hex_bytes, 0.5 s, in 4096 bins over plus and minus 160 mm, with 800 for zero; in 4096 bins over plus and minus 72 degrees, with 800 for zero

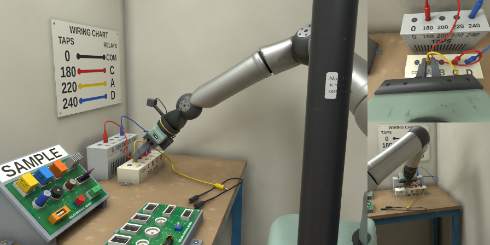R -143 273 967, -71 68 16, 23 1 97, 11. Base. Camera 343, 0 18 98, 100 0 0

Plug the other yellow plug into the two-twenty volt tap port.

83B8055EB7F88037F6C33800800800
